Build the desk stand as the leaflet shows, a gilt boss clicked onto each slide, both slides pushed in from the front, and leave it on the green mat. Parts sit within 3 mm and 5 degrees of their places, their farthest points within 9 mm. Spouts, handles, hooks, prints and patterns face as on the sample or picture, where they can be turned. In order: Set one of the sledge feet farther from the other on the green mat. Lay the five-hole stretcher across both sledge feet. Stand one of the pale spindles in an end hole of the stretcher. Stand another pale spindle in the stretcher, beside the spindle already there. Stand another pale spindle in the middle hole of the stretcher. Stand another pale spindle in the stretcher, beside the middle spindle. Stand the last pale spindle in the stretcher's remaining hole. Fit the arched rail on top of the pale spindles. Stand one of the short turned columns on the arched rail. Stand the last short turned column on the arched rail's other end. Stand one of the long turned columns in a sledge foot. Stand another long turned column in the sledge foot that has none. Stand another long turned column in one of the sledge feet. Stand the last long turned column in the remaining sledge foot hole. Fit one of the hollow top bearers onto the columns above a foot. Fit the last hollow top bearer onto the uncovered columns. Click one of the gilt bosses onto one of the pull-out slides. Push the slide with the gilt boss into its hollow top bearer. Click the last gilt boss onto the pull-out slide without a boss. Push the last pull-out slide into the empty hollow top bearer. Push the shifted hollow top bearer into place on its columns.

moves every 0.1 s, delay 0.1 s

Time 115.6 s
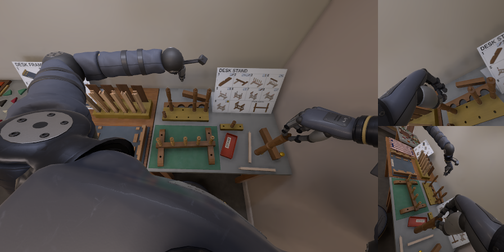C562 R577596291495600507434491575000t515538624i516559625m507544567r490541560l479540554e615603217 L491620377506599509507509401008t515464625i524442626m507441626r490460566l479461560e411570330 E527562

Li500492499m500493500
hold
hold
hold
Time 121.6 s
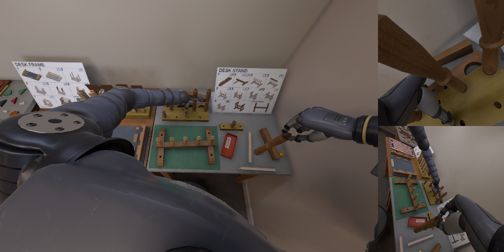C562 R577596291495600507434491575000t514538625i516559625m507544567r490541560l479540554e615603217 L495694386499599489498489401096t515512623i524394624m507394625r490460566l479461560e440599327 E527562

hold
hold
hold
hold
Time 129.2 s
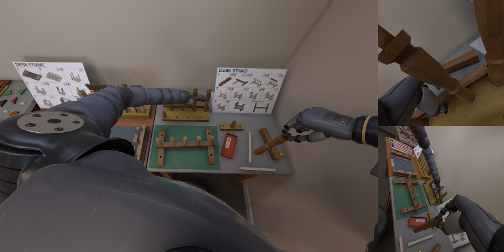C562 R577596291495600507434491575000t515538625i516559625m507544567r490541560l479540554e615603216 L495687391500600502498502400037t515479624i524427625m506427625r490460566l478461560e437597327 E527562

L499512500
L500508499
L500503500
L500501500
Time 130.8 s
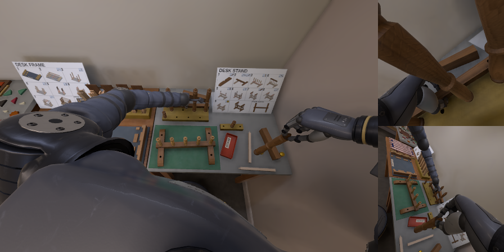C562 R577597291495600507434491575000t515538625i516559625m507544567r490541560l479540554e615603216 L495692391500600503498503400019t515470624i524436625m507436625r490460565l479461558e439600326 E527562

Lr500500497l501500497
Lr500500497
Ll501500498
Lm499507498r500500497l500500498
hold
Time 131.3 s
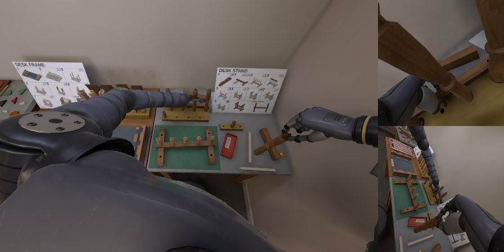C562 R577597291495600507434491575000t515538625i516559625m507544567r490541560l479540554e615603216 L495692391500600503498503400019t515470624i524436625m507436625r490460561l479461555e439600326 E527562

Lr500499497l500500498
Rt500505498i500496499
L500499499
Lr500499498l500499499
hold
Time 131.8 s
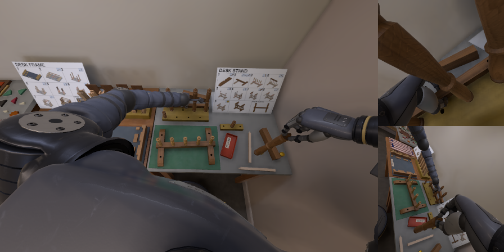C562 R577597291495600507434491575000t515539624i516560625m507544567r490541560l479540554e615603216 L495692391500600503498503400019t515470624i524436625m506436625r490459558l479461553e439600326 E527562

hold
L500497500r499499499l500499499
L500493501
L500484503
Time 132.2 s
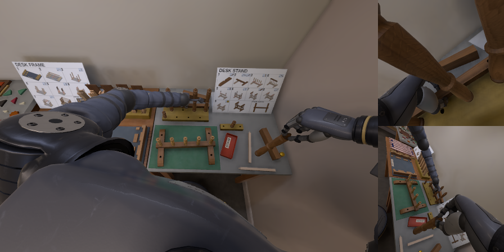C562 R577597291495600507434491575000t515539624i516560626m507544567r490541560l479540554e615603216 L495692391500600503498503400019t515470624i524437625m506436625r490458556l478459551e439599326 E527562

L500476505
L500468506
L501461507e486480510
L503454509499500499500e487476512
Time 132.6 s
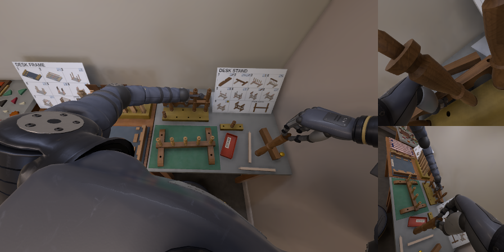C562 R577596291495600507434491575000t515539624i516560626m507544567r490541560l479540554e615603216 L495683393500600503498503400019t515470624i524437625m506437625r490458556l478459551e435596328 E527562

L505451510e489476511
L507447509498500499500e492477511
L508445507498499499500e493477510
L509443503498499499500e494478509
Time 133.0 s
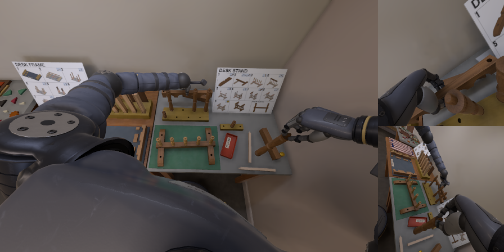C562 R577596291495600507434491575000t515539624i516560626m507544567r490541560l479540554e615603216 L497663397501600501499501400019t515470624i524437625m506437625r490458556l478459551e430586333 E527562

L509444497498499499500e494479507
L509446489e494480506
L509448481498500499500e493480505
L508453471
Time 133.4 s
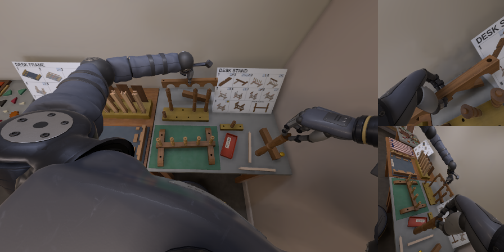C562 R577596291495600507434491575000t515539624i516560626m507544567r490541560l479540554e615603216 L501639395502600499500499400019t515470624i524437625m506437625r490458556l478459551e427577336 E527562

L506459464498499500500
L505468456
L504477450
Rt500504499i501494499 L502487446
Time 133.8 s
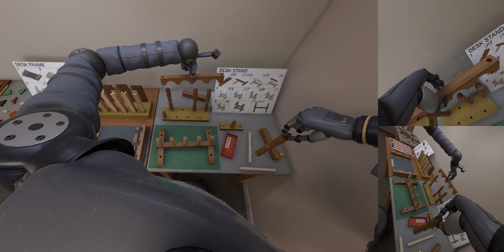C562 R577596291494600507434491575000t515539624i516560626m507544567r490541560l479540554e615603216 L504622381503600497501497400019t515470624i524437625m506437625r490458556l478459551e424571336 E527562

L500496444e496501498
L498506444500499500500
L497513445
L495521447500499501500
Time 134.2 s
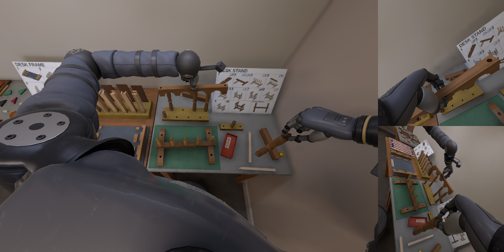C562 R577596291494600507434491575000t515538624i516559626m507544567r490541560l479540554e615603217 L504619358503600498501498400019t515470624i524437625m506437625r490458556l478459551e422572335 E527562

L494527450
L492533453501499501500e504522493
L491537457e505523491
L490540462501499501500e503525489
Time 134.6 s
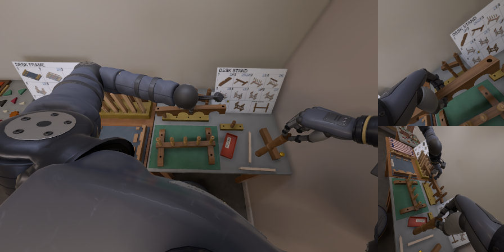C562 R577596291494600507434491575000t515538624i516559626m507544567r490541560l479540554e615603217 L502630337502600499503499400019t515470624i524437625m506437625r490458556l478459551e423581332 E527562

L489543467502499502500e502526487
L490541474e501523486
L492537481501500501500e500518488
L495525489e500511492
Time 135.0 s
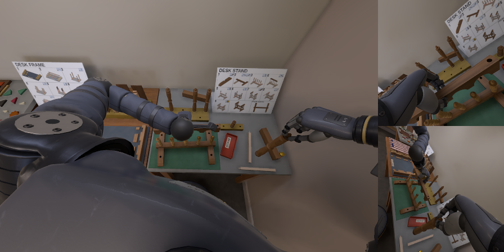C562 R577596291495600507434491575000t515538624i516559626m507544567r490541560l479540554e615603217 L497648323500600502504502400019t515470624i524437625m506437625r490458556l478459551e424591327 E527562

L497513495e500506495
L499504499e500502499
Le501500500
L500499500
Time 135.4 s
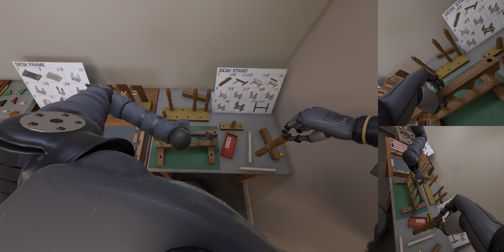C562 R577596291495600507434491575000t515538624i516559626m507544567r490541560l479540554e615603217 L496655320500600502504502400019t515470624i524437625m506437625r490458556l478459551e424595325 E527562

hold
L500499500501499500500
L500499500
L500500500500500500500
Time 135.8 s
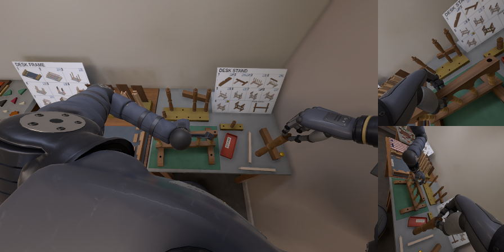C562 R577596291495600507434491575000t515538624i516559626m507544567r490541560l479540554e615603217 L496655320500600503504503400019t515470624i524437625m506437625r490458556l478459551e424595325 E527562

hold
hold
hold
L500500500
L500502500
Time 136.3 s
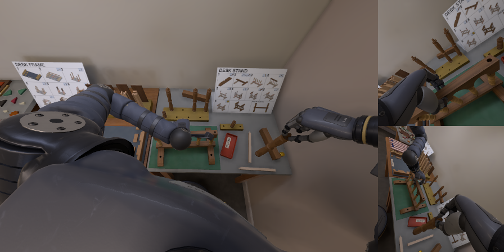C562 R577596291495600507434491575000t515538624i516559626m507544567r490541560l479540554e615603217 L496655320500600502504502400019t515470624i524437625m506437625r490458556l478459551e424595325 E527562

L499503500
L499504500501500500500
L499505500
L500504500
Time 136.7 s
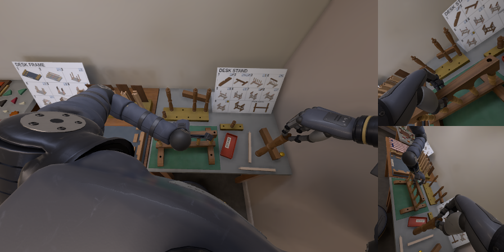C562 R577596291495600507434491575000t515538624i516559626m507544567r490541560l479540554e615603216 L496657320500600503504503400019t515470624i524437625m506437625r490458556l478459551e424595324 E527562

L500503500
hold
hold
hold
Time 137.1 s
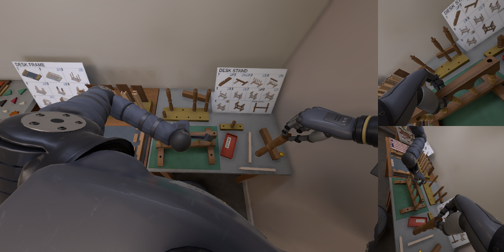C562 R577596291495600507434491575000t515538624i516559626m507544567r490541560l479540554e615603217 L496658320500600503504503400019t515470624i524437625m506437625r490458556l478459551e424596324 E527562

hold
hold
L500500500
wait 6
L500500500
L500501500
L500502499
L500503499
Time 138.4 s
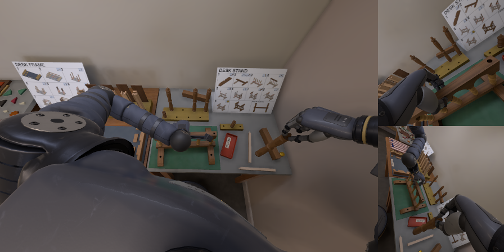C562 R577596291495600507434491575000t515538624i516559626m507544567r490541560l479540554e615603217 L496658320500600503504503400019t515470624i524437625m506437625r490458556l478459551e424596324 E527562

L500503500
L500503500
hold
hold
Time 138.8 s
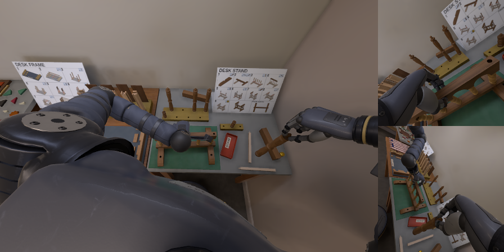C562 R577596291495600507434491575000t515538624i516559626m507544567r490541560l479540554e615603217 L496660320500600503504503400019t515470624i524437625m506437625r490458556l478459551e424596324 E527562

hold
L500500499t503477492i498512496m499512494r500499501l501500501
L500502499t505464484i497519493m499519490
L500505499t505461481i497521492m499520489
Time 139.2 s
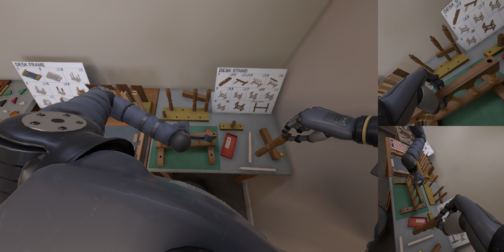C562 R577596291495600507434491575000t515538624i516559626m507544567r490541560l479540554e615603216 L496660320500600503504503400018t515470624i524437625m506437625r490458556l478459551e424596324 E527562

L499507500t505461481m499520490r500500499l500500499
L499508499
L499511499
L499513500
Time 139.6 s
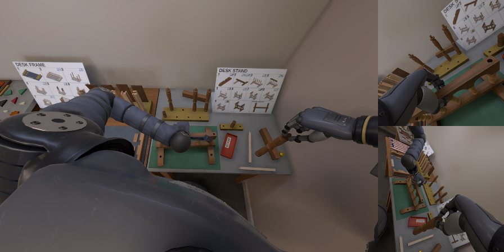C562 R577596291495600507434491575000t515538624i516559626m507544567r490541560l479540554e616603217 L496661321500600504505504400017t516469624i525438625m508437624r490457556l478459551e424597324 E527562

L499513500e501501500
Le501501500
hold
hold
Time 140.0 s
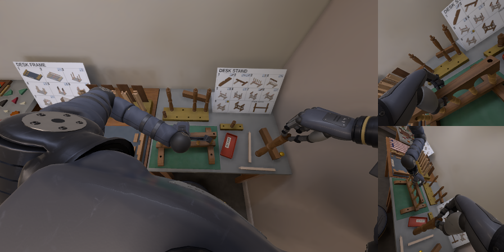C562 R577597291495600507434491575000t515538624i516559626m507544567r490541560l479540554e616604217 L496662321501600504505504400016t516469623i525438625m508437624r490458556l478459551e424597324 E527562

L499510500
L499508500499501501500t503469487i497516494m498515493
L500503500t501489497i499506498m499505498
L500499500t500501500i500499500m500499500
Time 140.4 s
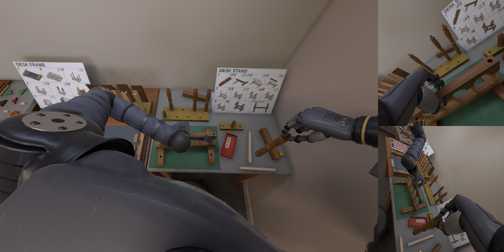C562 R577597291495600507434491575000t515538624i516559626m507544567r490541560l479540554e615604217 L496661321501600504504504400017t516469624i525438625m508437624r490458556l478459551e424597324 E527562

L501499500t500502500i500498500m501498500
L501499500t500503500i500497500m501497500
Lt500503500i500496500m500497500
L500498500t500509500i500492500m499492500r500500503l500500503
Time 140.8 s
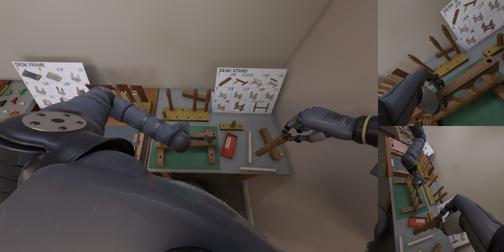C562 R577596291495600507434491575000t515538624i516559626m507544567r490541560l479540554e615603216 L496661320500600503504503400023t516472624i525435625m508435625r490458556l478459551e424597323 E527562

L500495500t500507500i499493500r500501504l500501503
L500490500r500502507l501502506
L500482500m499498500r500500504l501501503
L499476500r500500504l500500503e500491507
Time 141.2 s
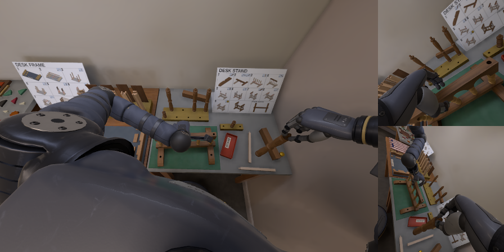C562 R577597291495600507434491575000t515538624i516559626m507544567r490541560l479540554e615603216 L496659320500600504504504400038t515480624i524427625m507427625r490459560l478460555e424596324 E527562

L499477500r500500502l500500502
L500482500r500500502
L501490500r500500502
Ll501500501
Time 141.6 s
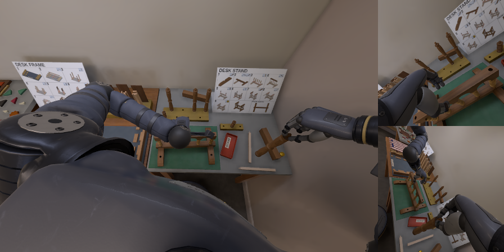C562 R577596291495600507434491575000t515538624i516559626m507544567r490541560l479540554e615603217 L496649320500600504504504400039t515480624i524426625m506426625r490459564l478460558e424593326 E527562

Lr500501501
hold
hold
hold
hold
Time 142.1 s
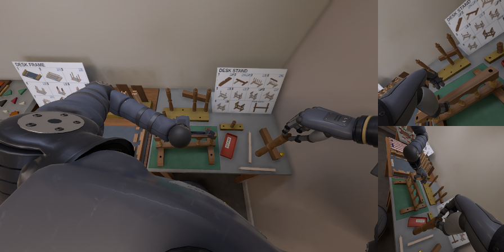C562 R577596291495600507434491575000t515538624i516559626m507544567r490541560l479540554e615603217 L496648320500600504504504400039t515480624i524426625m506426625r490460566l479460559e424593326 E527562

L499501500
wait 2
L500500500
hold
Lt500501501i500498501m500501500
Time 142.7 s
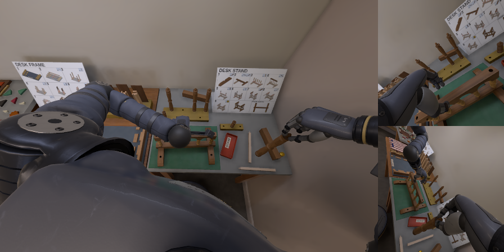C562 R577596291495600507434491575000t515538624i516559626m507544567r490541560l479540554e615603217 L496649320500600504504504400039t515480624i524426625m506426625r490460566l479460559e424593326 E527562

Lt499508502i498490502m499509496
Lt499519502i495479501m499522480
Lt500526499i495474498m500528461
Lt501523497i494479496m501518457
Lm501506473
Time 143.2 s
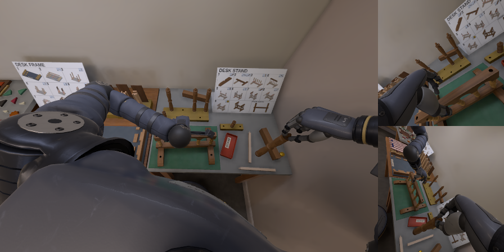C562 R577596291495600507434491575000t515538624i516559626m507544567r490541560l479540554e615603217 L496649320500600504504504400056t515498626i520405627m505450603r490460566l479460559e424593326 E527562

Li497496499
Lm500500497
hold
hold
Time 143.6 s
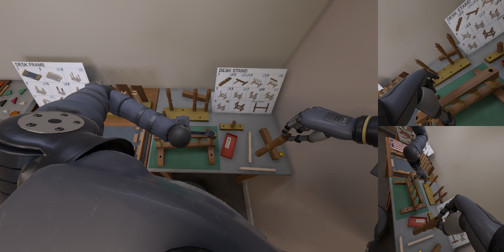C562 R577596291495600507434491575000t515538624i516559626m507544567r490541560l479540554e615603217 L496649320500600504504504400072t516512623i515395624m506456575r490460566l479460559e424593326 E527562

L496501506500502500500t500487501i500507501
L490502514500506500500t500483501i500512501
L481505527501511500500i500512501
L474509537501515499500t500488500i500507499
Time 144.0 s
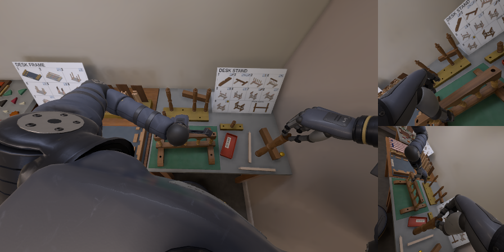C562 R577596291494600507434491575000t515538624i516559626m507544567r490541560l479540554e615603217 L493649324500600504498504400052t516498624i515406627m506456574r490460566l479460559e415587326 E527562

L470513542501518499500t499485500i499508499e453460489
L468516544501519499500t499485500i499509499e459462486
L469520544502519499500t500488500i500511500e467470485
L470523543502519499500t500491500i500512500
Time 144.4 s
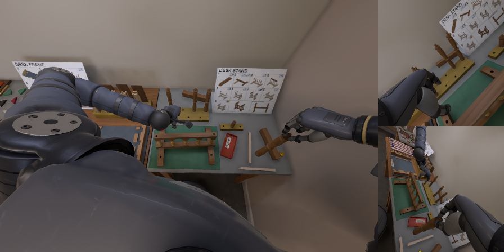C562 R577596291495600507434491575000t515538624i516559626m507544567r490541560l479540554e616603216 L483654339502600505476505403033t515484624i515416625m506456574r490460566l479460559e402575322 E527562

L471525542501519499500t500492500i500512500
L470527541501518499500t500493500i500512500
L471528539502517499500t501497499i501506499
L474527535501516500500t502483495i503518495m500500497r500500498l500500499
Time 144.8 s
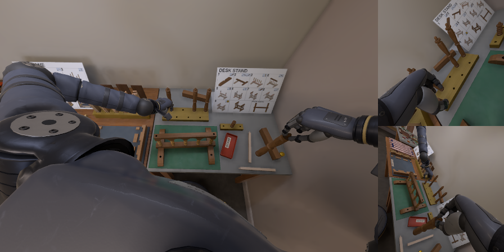C562 R577596291494600507434491575000t515538624i516559626m507544567r490541560l479540554e615603217 L470665357504600506450507414015t515473624i515430625m506456574r490460566l479460559e394568318 E527562

L482520526501512500500t500498499i500504499m500501500r500500501l500500501
L489513516501508499500t501487496i502514496m500500499r500500499l500500499
L495506506t499507503i498494503m500500502r500500501l500500501
L499501502500501500500t500497500i500502500m500499500r500500499l500500499
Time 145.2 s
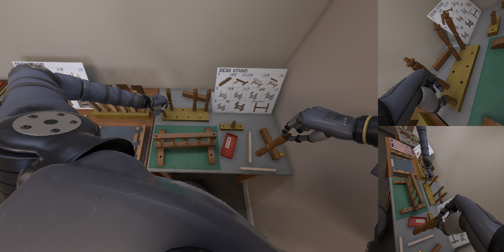C562 R577596291495600507434491575000t515538624i516559626m507544567r490541560l479540554e616603216 L461674368505600506435508424000t516464622i517442623m506457573r490460566l479461559e396571318 E527562

Lt499508503i498491503m500500501r500500501l500500501
Li499495501
hold
hold
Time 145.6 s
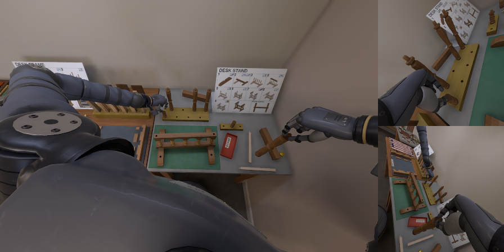C562 R577596291495600507434491575000t515538624i516559626m507544567r490541560l479540554e615603217 L461674369505600506434508425006t515468624i515437625m506456574r490460566l478461559e396571318 E527562

Lt500501500
hold
hold
L500499500
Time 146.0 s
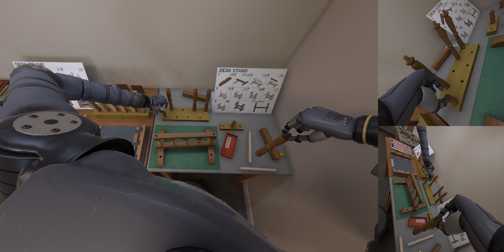C562 R577596291495600507434491575000t515538624i516559626m507544567r490541560l479540554e615603217 L461674369506600506435508425009t515470624i515436625m506456574r490460566l478461560e396571318 E527562

hold
hold
hold
L499502500
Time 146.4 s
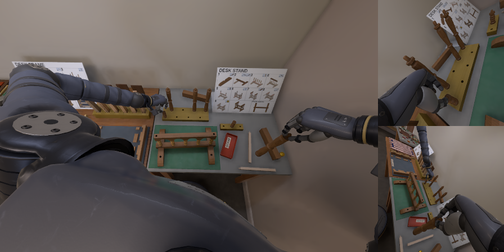C562 R577596291495600507434491575000t515538624i516559626m507544567r490541560l479540554e615603217 L461674369506600506435508425009t515470624i515436625m506456574r490460566l478461560e396571318 E527562

L499505500
L499508500
L498510500
L498509500
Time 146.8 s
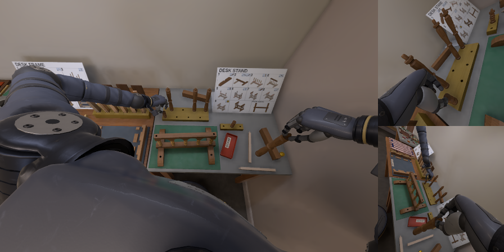C562 R577596291495600507434491575000t515538624i516559626m507544567r490541560l479540554e615603217 L461676369506600506435508425009t515470624i515436625m506456574r490460566l478461560e396572318 E527562

L499506499
hold
L500501500
Lt500495500i500503500
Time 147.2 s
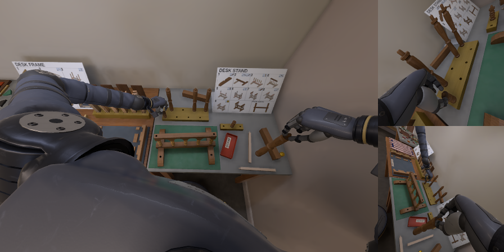C562 R577596291495600507434491575000t515538624i516559626m507544567r490541560l479540554e616603217 L460679369506600506435508425009t515470624i515436625m506456574r490460566l478461560e397575317 E527562

Li500504500
Lt500495500i500504500
Lt500495500i501505500
Lt500497500i501505500
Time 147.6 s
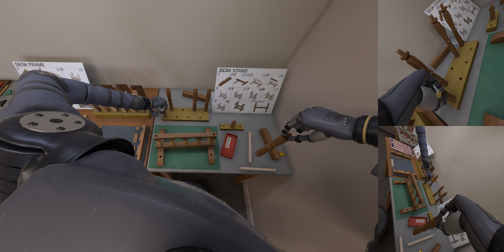C562 R577596291495600507434491575000t515538624i516559626m507544567r490541560l479540554e615603217 L460679369506600506435508425003t515466625i515440625m506456574r490460566l478461560e397575317 E527562

Lt500498499i500502499
Lt501494498i501505498m500500499r500500498l501500499
Lt501491497i501507497m500500497r500500497l501500497
Lr500500497
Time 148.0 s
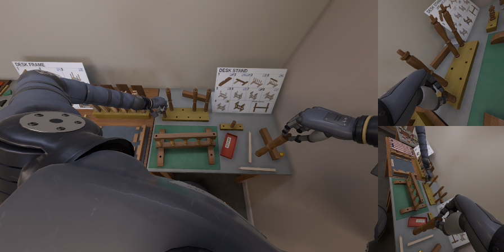C562 R577596291495600507434491575000t515538624i516559626m507544567r490541560l479540554e615603217 L460679369505600506435508425000t515464624i516442625m506456574r490460566l479461559e397575317 E527562

Li501507498m500500497r500500497l501500497
Lm500500497r500500497
Lm500500497r500500497l500500498
Lm500500497r500500497l500500498
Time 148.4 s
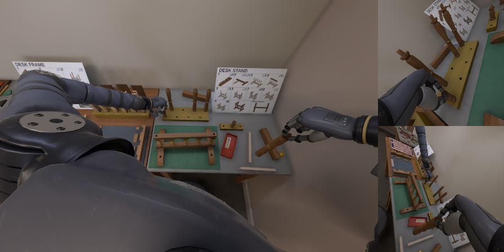C562 R577596291495600507434491575000t515538624i516559626m507544567r490541560l479540554e615603217 L460679369505600506435508425000t515463624i516443625m506456570r490460561l479460555e397575317 E527562

L500499500
L500497500m500500497r500499497l500499498
L500493499
L500484497500501499500m500500497l500499498
